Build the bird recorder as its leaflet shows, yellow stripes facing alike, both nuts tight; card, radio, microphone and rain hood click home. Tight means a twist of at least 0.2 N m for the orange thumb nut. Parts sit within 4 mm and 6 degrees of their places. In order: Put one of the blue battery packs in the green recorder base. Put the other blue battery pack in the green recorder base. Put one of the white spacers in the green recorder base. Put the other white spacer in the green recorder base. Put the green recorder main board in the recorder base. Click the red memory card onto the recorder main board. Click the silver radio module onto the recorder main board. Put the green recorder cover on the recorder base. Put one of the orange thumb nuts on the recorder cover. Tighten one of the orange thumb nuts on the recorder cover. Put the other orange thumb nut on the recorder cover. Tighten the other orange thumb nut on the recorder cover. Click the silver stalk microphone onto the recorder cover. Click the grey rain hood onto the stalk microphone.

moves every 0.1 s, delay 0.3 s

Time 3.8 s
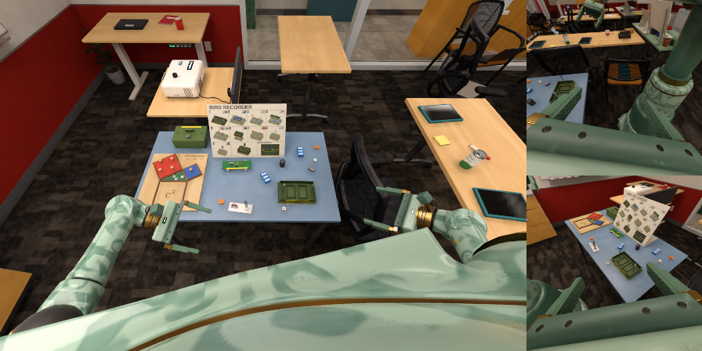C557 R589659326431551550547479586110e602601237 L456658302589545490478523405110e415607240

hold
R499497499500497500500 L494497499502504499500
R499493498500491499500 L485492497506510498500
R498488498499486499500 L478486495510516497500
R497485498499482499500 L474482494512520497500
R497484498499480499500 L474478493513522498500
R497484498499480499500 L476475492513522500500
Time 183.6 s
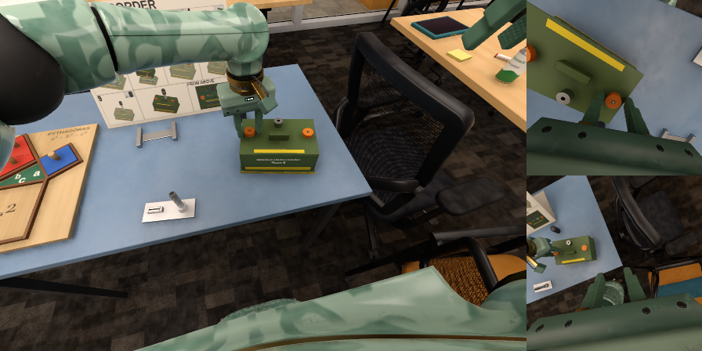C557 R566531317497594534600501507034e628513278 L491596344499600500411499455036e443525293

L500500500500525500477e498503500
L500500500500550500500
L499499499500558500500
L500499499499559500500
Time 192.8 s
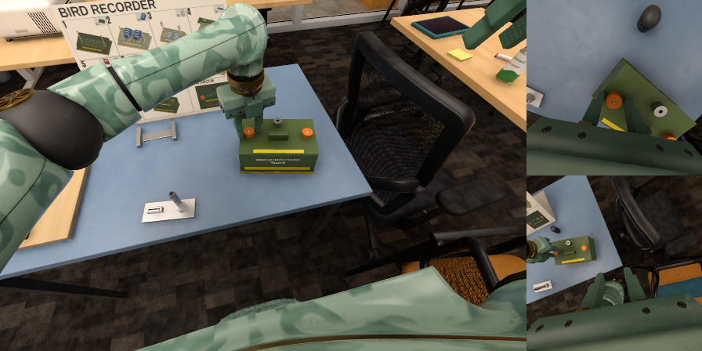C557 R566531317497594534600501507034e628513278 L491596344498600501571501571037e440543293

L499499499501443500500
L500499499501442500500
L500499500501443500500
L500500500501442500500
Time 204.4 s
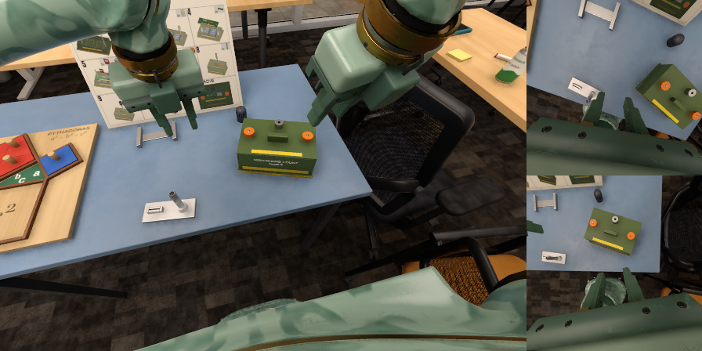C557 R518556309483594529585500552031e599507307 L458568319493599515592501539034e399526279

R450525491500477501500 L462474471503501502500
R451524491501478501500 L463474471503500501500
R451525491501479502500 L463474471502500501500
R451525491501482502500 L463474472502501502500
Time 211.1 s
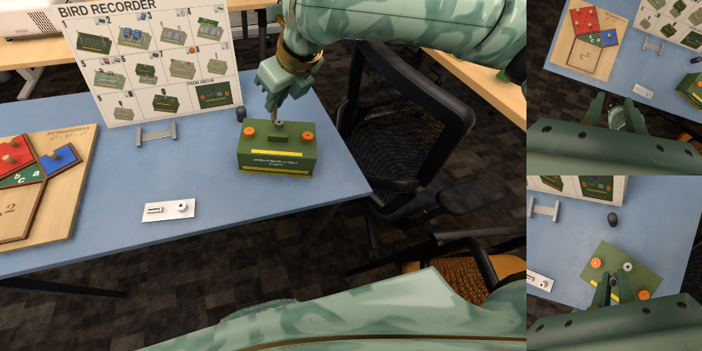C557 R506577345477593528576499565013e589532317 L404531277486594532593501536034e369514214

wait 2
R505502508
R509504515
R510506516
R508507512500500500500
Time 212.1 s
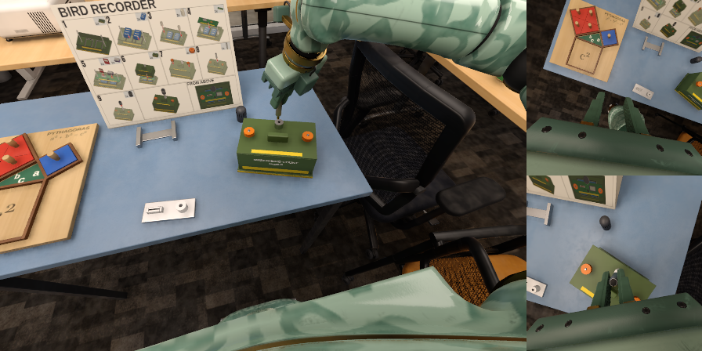C557 R509581352477593527576500565013e591535317 L404531277486594532593501536034e368514214

hold
R501500499
R501501499
R501502498499500500500
R501503499
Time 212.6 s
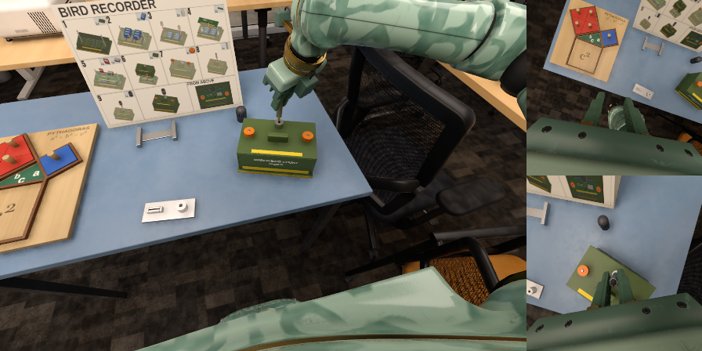C557 R509582352477593527576500565013e591536317 L404531277486594532593501536034e369514214

R501504500
R500504500
R500504499
R500505499
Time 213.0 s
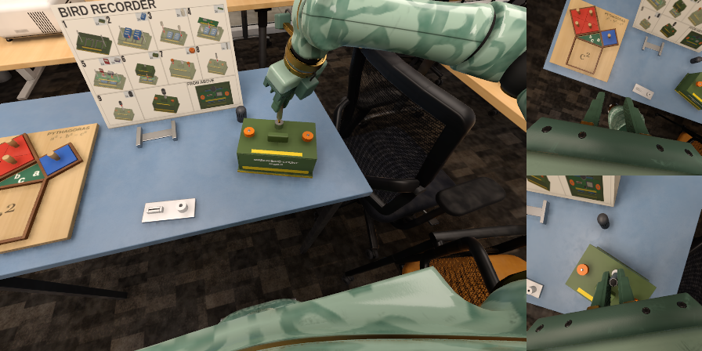C557 R510584352477594526576500565013e591537317 L404531277486594532593501536034e369514214

R500505499
R500504500
R500504500
R501506499
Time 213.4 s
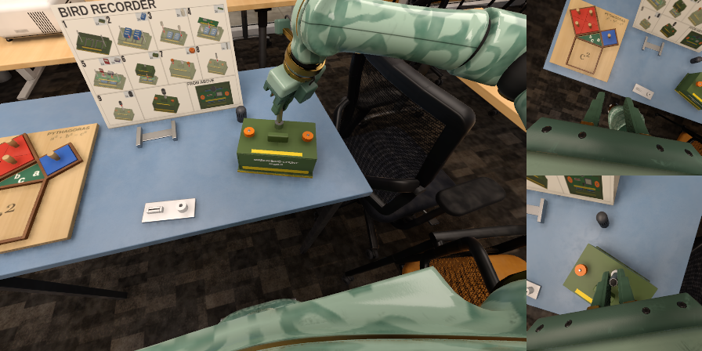C557 R510586352477594526576500565013e591538317 L404531277486594532593501536034e369514214

R501508499
R500510500
R500510500
hold
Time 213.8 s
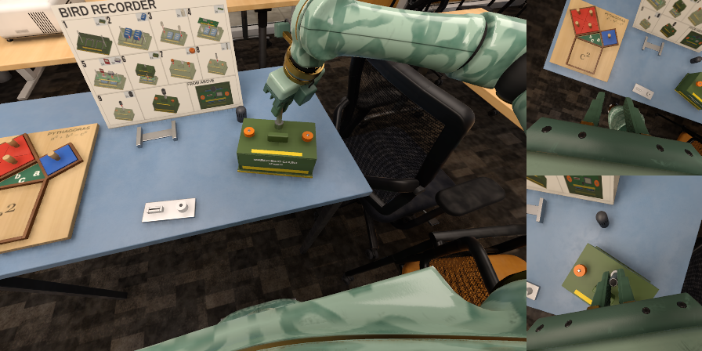C557 R510586352477593527576500565013e592539317 L404531277486594532593501536034e369514214

hold
R500504500
R500500500500500500500
R500498499
hold
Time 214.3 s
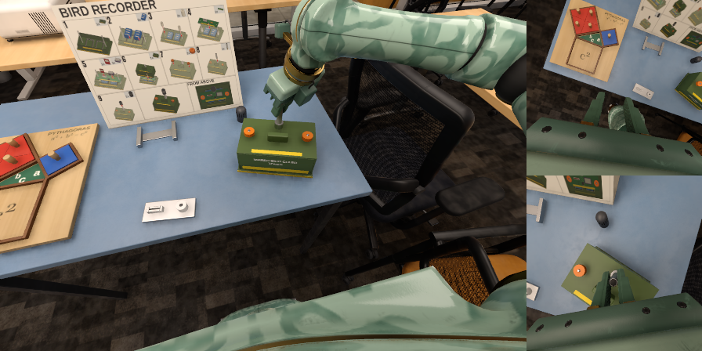C557 R510587352477593527576500565013e592538317 L404531277486594532593501536034e368514214

hold
R500498500500500500517
hold
hold
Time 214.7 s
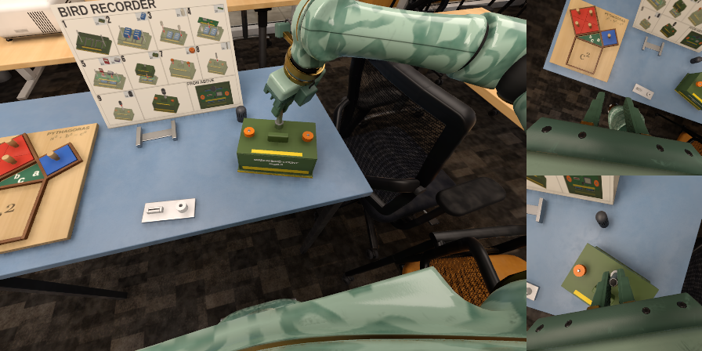C557 R510586352477593527576500565013e592538316 L404531277486594532593501536034e369514213

R501500499
R501496499
R500489499
R500480500
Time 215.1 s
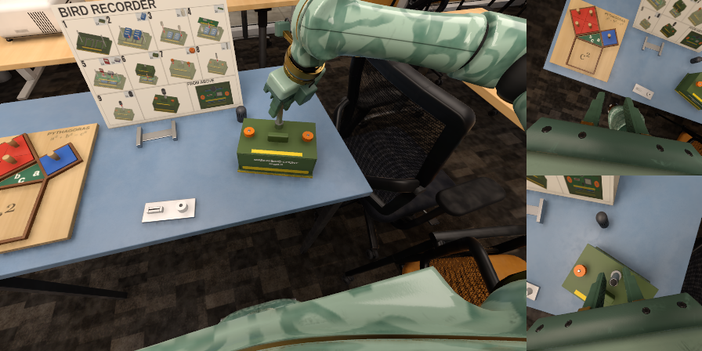C557 R510586352477593527576500565030e592538316 L404531277486594532593501536034e369514213

R500470500
R498465502
R494465505
R486470513500499500500
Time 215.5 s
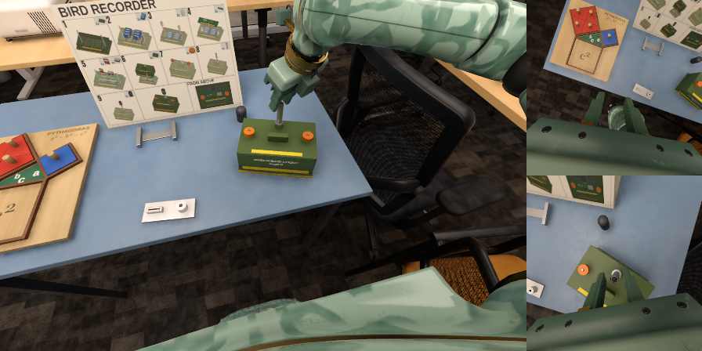C557 R510578352477593527576500565030e592534316 L404531277486594532593501536034e369514213

R477477523501499501500
R472488529
R469499531501499500500
R471511529501499500520
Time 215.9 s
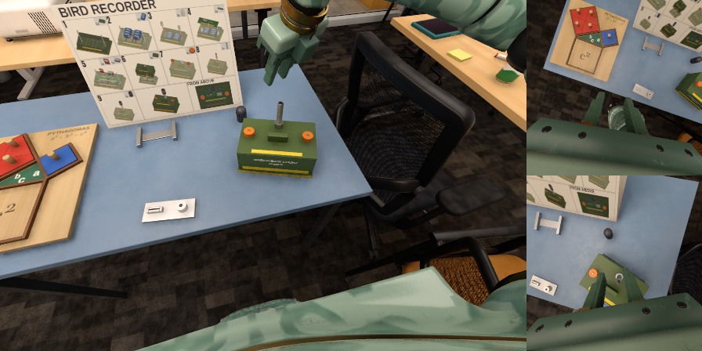C557 R504565358476593527575500566030e584527319 L404531277486594532593501536034e368514214

R475524525502499501500
R481535519e480519503
R487543514
R491547510502500501500
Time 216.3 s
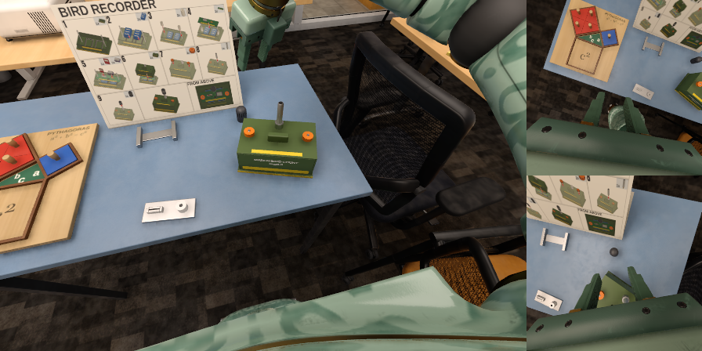C557 R490571371475593528574500567050e568530322 L404531277486594532593501536034e369514214

R495549506502499501500
R498545503
R499536500
R500524499501500501500
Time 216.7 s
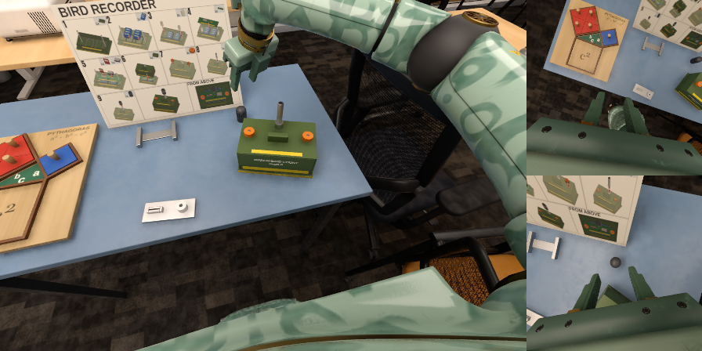C557 R487588375475592529574499567050e563541323 L404531277486594532593501536034e369514214

R500511500
hold
hold
hold
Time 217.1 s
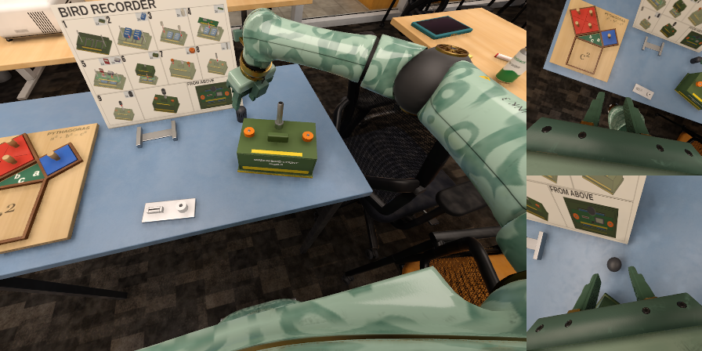C557 R486599375474592529574499567050e563548322 L404531277486594532593501536034e369514214

R496509505
R491517510
R491519509
R494516506
R498515503
